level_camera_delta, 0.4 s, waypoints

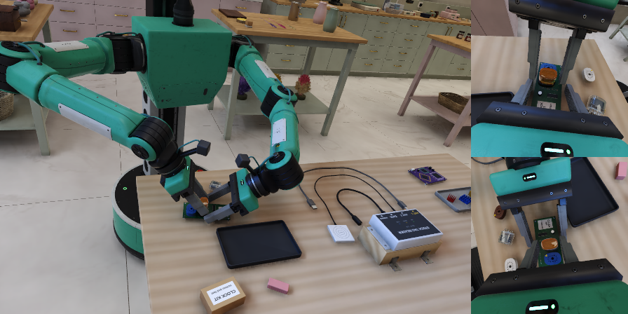R -4 527 590, 59 81 4, 7 0 -100, 42. L 15 548 598, -78 62 -6, -8 1 100, 64. Camera 566, 8 54 84, 99 -14 0

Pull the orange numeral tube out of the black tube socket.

R500500500 L500500500500500500482
